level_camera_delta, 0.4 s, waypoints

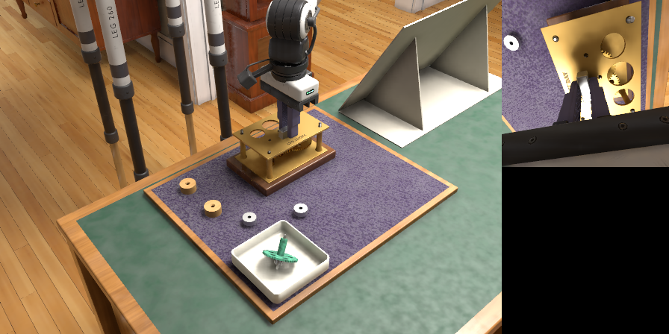R 49 588 847, 0 100 0, -62 0 78, 14. Base. Camera 697, -3 63 78, 100 4 0

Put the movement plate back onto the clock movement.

R500502500500500500523
